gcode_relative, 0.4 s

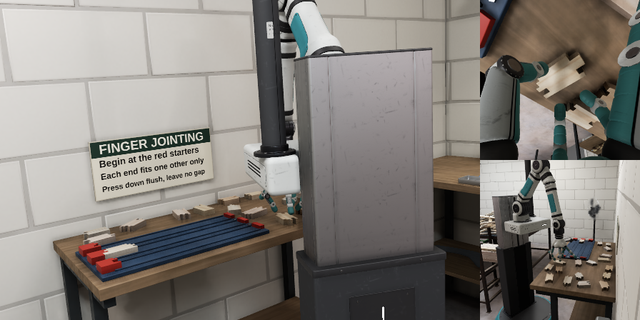R 403 50 53, 0 0 -100, 18 -98 0, 60, tips 0 -38 147, 112 -36 130, 23 31 147, -22 30 147, -112 -36 130. Base. Camera -995 413 439, 98 -16 -15, -17 -98 -7

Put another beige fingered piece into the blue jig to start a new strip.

G91 G1 X-0.4 Y0.2 Z-15.7 A0.0 B0.0 C0.0 S60.0
